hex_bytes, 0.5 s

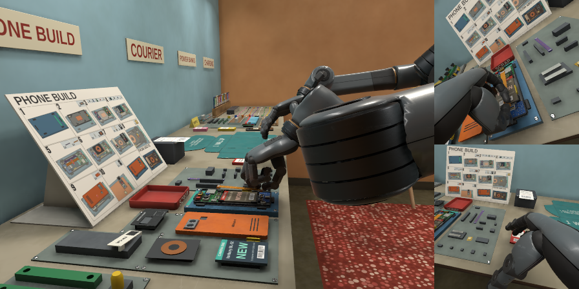R 198 173 940, -18 85 -50, -94 0 33, 96, tips 17 -13 122, 29 106 123, 6 107 125, -18 107 121. L 90 250 655, -7 100 2, 100 7 -3, 0, tips 17 -38 108, 25 -54 109, 6 -44 68, -13 -41 61. Base. Camera 1083, -1 21 98, 100 3 0

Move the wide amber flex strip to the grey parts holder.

800800800800800800000800800800800800800800800800800800800AB65D17A07BB8407E1FFF80D7E67DE80081C7DE8007F37F58007F37F5800800800
